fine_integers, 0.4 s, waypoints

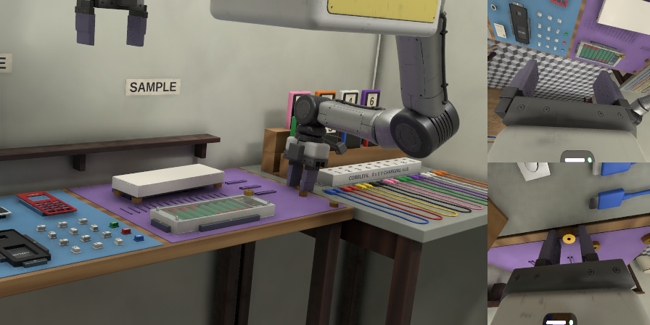R 371 -471 15, 1 12 -99, -100 8 0, 33. L 420 51 333, 0 0 -100, 0 -100 0, 94. Base. Camera -563 778 405, 65 -73 -22, -73 -68 9
37058,-47119,1460,-20624,22415,1254,3262,42021,5132,33283,-31414,-7,1,9400,0,0,0

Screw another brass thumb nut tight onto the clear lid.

37016,-47085,1351,-20624,22415,1254,0,42021,5134,33280,-31416,-9,3,9400,-6,-15,-3
